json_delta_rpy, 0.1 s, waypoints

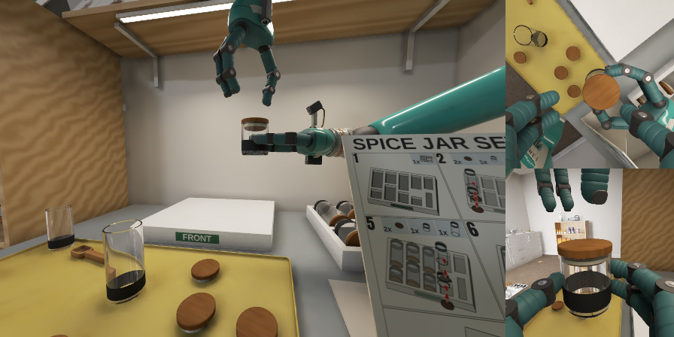R 517 -73 264, 0 100 1, 100 0 0, 44, tips 0 -34 145, 12 27 147, -12 27 146. L 503 -55 351, 0 3 -100, 51 -86 -3, 64, tips 0 41 146, 12 -40 147, -12 -40 147. Base. Camera 188 -14 236, 99 -14 -8, -14 -99 0

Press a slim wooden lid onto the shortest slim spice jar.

{"right": {"position": {"x": -4.0, "y": -56.0, "z": -9.6}, "rotation": {"roll": -9.6, "pitch": -6.8, "yaw": 7.7}, "grip": 0.24, "thumb": {"thumb_x": 0.0, "thumb_y": 39.4, "thumb_z": -16.7}, "index": {"index_x": 0.0, "index_y": -34.1, "index_z": -14.0}, "middle": {"middle_x": 0.0, "middle_y": -33.0, "middle_z": -13.5}}, "left": {"position": {"x": -55.8, "y": 58.9, "z": -24.9}, "rotation": {"roll": 0.0, "pitch": 0.1, "yaw": -0.3}, "thumb": {"thumb_x": 0.0, "thumb_y": -0.1, "thumb_z": 0.1}, "index": {"index_x": 0.0, "index_y": -0.3, "index_z": 0.0}, "middle": {"middle_x": 0.0, "middle_y": -0.4, "middle_z": 0.0}}}
